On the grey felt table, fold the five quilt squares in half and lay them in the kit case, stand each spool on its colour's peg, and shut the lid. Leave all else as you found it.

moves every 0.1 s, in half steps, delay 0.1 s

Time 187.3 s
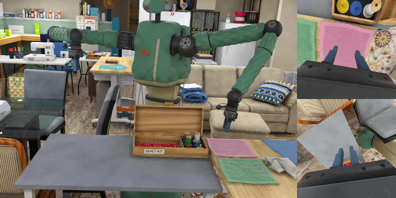C516 R388593729500600500522500598020e326546842 L626668687486599502505499600054e696516742

B444490513
B438489514
B434488515
B432488515
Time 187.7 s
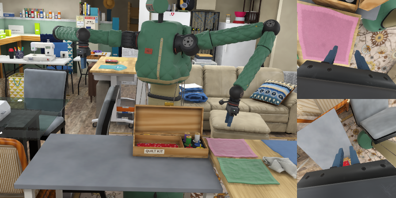C516 R398592748500600500519500598020e332546857 L637668715486599501501499600054e705516773

B429487516
B429487516
B431487516
B435488515
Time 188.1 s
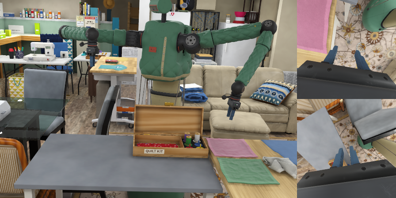C516 R408593771500600500514500599020e337546877 L649668749486599500497499600054e714517810

B441489514
B447491512
B452492510
B462493508
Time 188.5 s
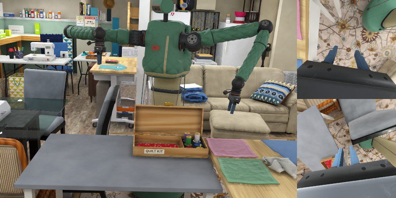C516 R416593790500600500510500599020e341546892 L657668777486599500493499600054e720518838

B472495507
B482497505
B492499502
hold
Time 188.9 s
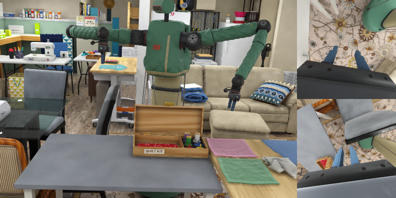C516 R420592799500600500509500600020e342546897 L661668790486599499491499600054e722518849

hold
L501502504
hold
hold
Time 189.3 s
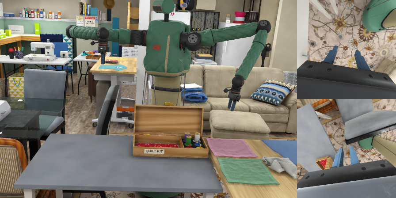C516 R420593798500600500509500600020e342546898 L661668789486599500491499600054e722517850

hold
hold
hold
hold
